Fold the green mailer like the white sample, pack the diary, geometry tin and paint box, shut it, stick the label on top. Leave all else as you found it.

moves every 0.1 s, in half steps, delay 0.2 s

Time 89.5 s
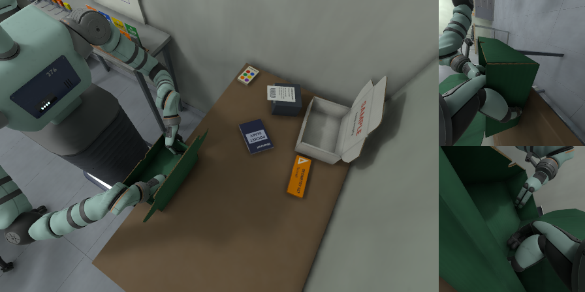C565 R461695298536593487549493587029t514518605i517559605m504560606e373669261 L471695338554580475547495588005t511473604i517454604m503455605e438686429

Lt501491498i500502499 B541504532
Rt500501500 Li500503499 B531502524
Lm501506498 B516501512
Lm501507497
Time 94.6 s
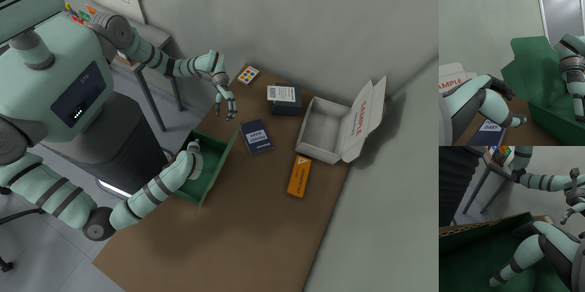C565 R478694330500600502508498600081t513489603i518589604m504590605e419660266 L508669360484568429425539554040t512487605i517435606m504435605e444687436

R497514499 L563516474495492509500
R497514499 L555516460
R497516499t500501500 L534514451
L506508450501500497500
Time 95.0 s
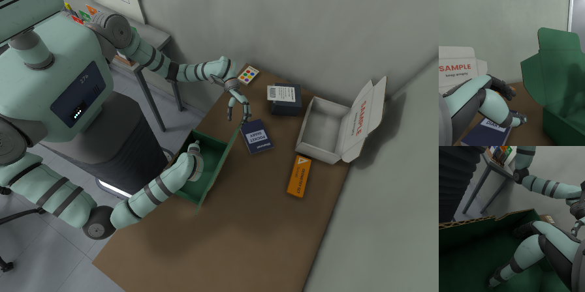C565 R478696330500600503508497600081t513488603i518589604m504590604e418661266 L520672355482562424418534547040t512487605i517435606m504435605e450686428

Rm500499501 L483504453e495510465
Rt500502501 L473500455e487514469
Rt500503501m500499502 L476498462
L487498479
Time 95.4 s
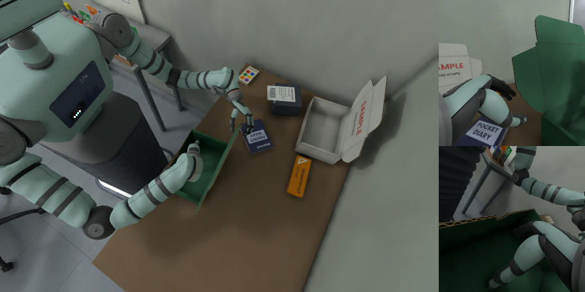C565 R478697330501600503508497600081t513488602i518589604m503590604e418662266 L519674345483563424419534547040t512487605i517435606m504435605e450687420

hold
R498516501t501503501
Rt501504501
hold
hold
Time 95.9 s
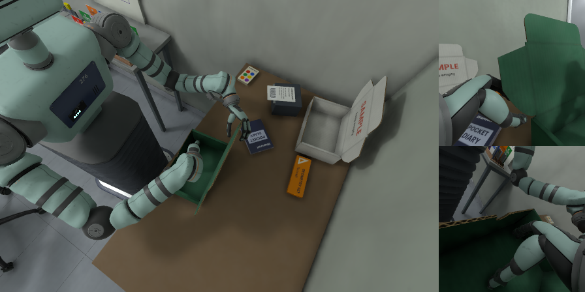C565 R478696329501600503508497600081t513488602i518589604m504590605e418662266 L517674342483563424419534547040t512487605i517435606m504435605e449688419

Rt501505501 L501500502
Rm500498502
Rt501505501
R498516501t501506501
hold
Rt501507501m499497502
Rm499496502
hold
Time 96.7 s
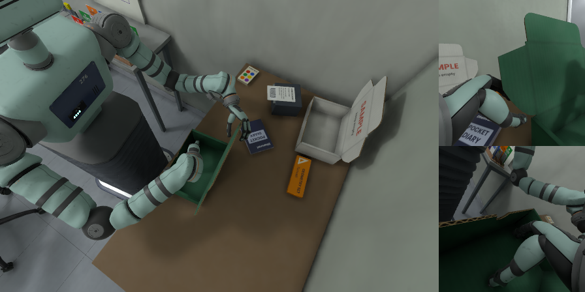C565 R478696329501600503508497600081t513491603i518589604m504591605e418661266 L517674342483563424419534547040t512487605i517435606m504435605e449688419

hold
Rt500505501m499496502 L484496513495500489500
Rt500504501m499496502 L468494526492500480500
R498518501498500501500 L463496530489500479500
Rm499496501 L463496526489498479500
L460496518494496485500e448520504
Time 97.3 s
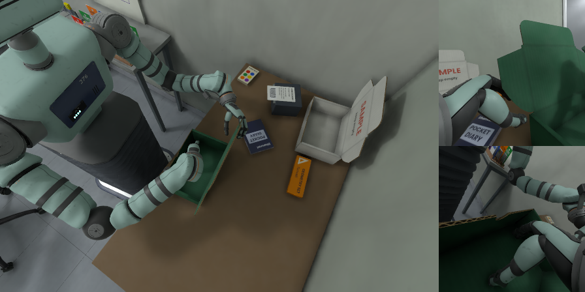C565 R478696329501600503508497600081t513490603i518589604m503590606e418662266 L513674346489561422422544545040t512487605i517435606m504435605e441692422

L458496508498496496500i501500499e454516499
L458490498500494500500e462512496
L459484489500494500500e473508502
Rm499496502 L465480478498494501500e485504506
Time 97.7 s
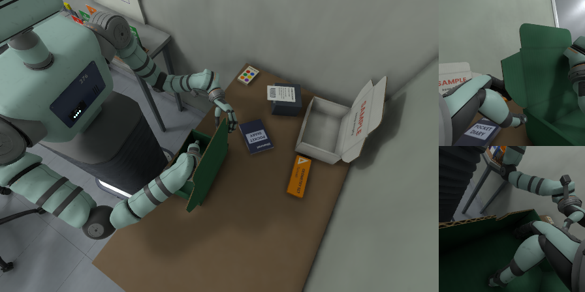C565 R478696330501600503507497600081t513490603i518589604m504590605e418661266 L504673349497559419425552541041t512487605i517432605m504435605e431695423

L472480468498492501500i502503500e494502500
L478484462500492500500i502503500e498502490
L486488456500490500500e502502480
L496492452500490500500e504500472
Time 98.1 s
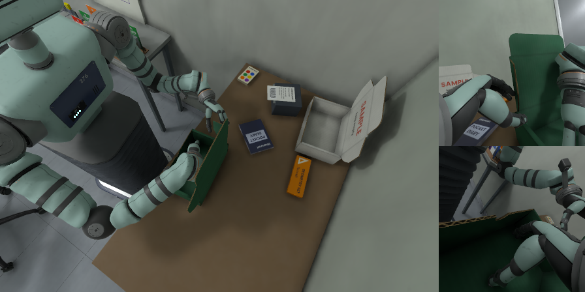C565 R478696330501600503507497600081t513490603i518589604m504590605e418662266 L498670344502559419422552535040t512487605i517434605m504435605e428696422

L503496454500488500500i501501501e507500469
L510500455500488500500e511500469
L518504458500488500500i500499501e517498472
L529502466500492500500e530492483
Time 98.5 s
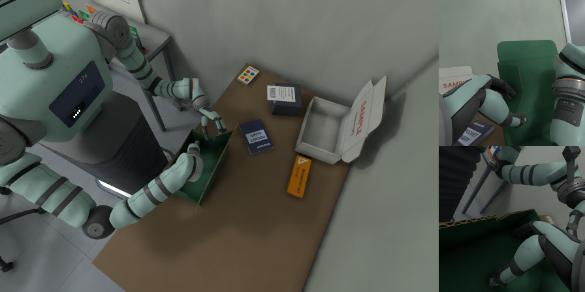C565 R478696330501600503507497600081t513490603i518589604m503590605e418662266 L497669335510559420419552528039t512487605i519437605m504435605e429696416

L533500476500496500500i499498500m499499500e540488497
L523500486e527490502
Lm499496501e511496500
Lm500495501
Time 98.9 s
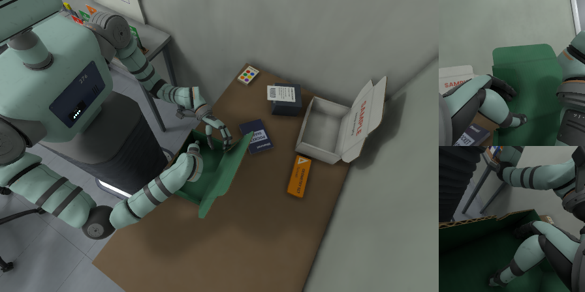C565 R478696330501600503507497600081t513490603i518589604m503590605e418661266 L503669328514558420418552524038t512487605i518435606m504438604e435695414

L497498508m500494502
L476496538500508500500m500494501e505494561
Rm500495501 L457494569500518500500m500495501
L464492592500526500500
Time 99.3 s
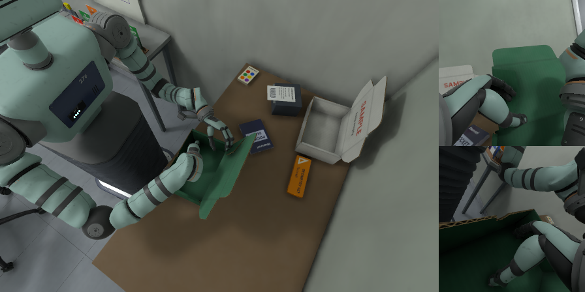C565 R478696329501600503507497600081t513490603i518589604m503590605e418661267 L502669329513558420418552524040t512487605i518434606m504435605e435694420

L477492598501526502500m500501500
L460490588501516502500m500502500
L440488570
L453490539m500502500
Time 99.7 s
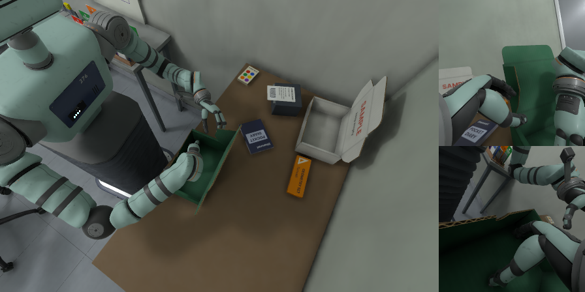C565 R478696330501600503507497600081t513490603i518589604m504590605e418661266 L494668349500559419423552537041t512487605i518434606m503432606e436686449

L481494512500502500500
Rm500495502
hold
hold
